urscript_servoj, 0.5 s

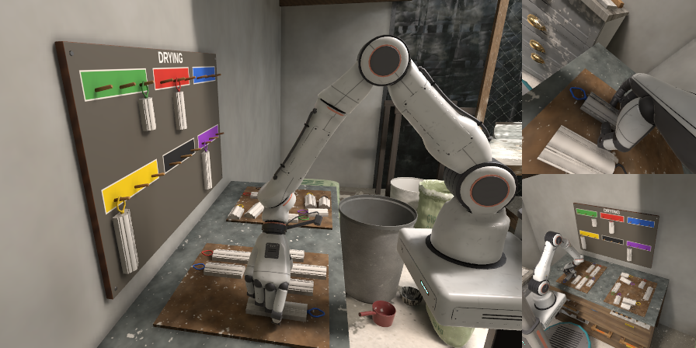R joints 7 36 116 -110 -55 56, 514 78 789, -1 1 -100, 8 100 1, 25, tips 23 34 157, 23 99 158, 9 62 96, -14 57 85, -30 57 77. Torso joints 534. Base. Camera 490 741 1382, 9 -94 -32, -100 -9 -1
servoj([0.1259, 0.6204, 2.0167, -1.9137, -0.9668, 0.9840])
rq_move(209)
set_thumb([0.023, 0.034, 0.157])
set_index([0.023, 0.099, 0.158])
set_middle([0.009, 0.062, 0.096])
set_ring([-0.014, 0.057, 0.085])
set_little([-0.030, 0.057, 0.077])
set_torso([0.534])
set_base([0.000, 0.000, 0.0000])

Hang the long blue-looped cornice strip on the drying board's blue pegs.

servoj([0.2146, 0.5018, 2.0398, -1.8562, -1.1077, 1.0785])
rq_move(238)
set_thumb([0.025, 0.044, 0.152])
set_index([0.025, 0.089, 0.153])
set_middle([0.009, 0.062, 0.090])
set_ring([-0.014, 0.059, 0.080])
set_little([-0.030, 0.059, 0.073])
